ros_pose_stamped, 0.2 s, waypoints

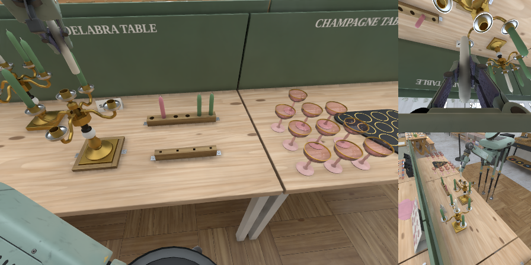R 863 134 1181, 54 2 -84, -4 100 0, 20. Base. Camera 232 -30 1353, 67 -26 -70, -36 -93 0
pose: {position: {x: 0.8632, y: 0.1336, z: 1.1815}, orientation: {x: -0.018, y: 0.960, z: 0.006, w: 0.279}}
gripper: {position: 0.0201}
base: {forward: 0.0000, left: 0.0000, turn_left: 0.000}

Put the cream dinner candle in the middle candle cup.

pose: {position: {x: 0.8557, y: 0.1793, z: 1.1760}, orientation: {x: -0.053, y: 0.959, z: 0.016, w: 0.279}}
gripper: {position: 0.0002}
base: {forward: -0.0001, left: 0.0000, turn_left: 0.000}
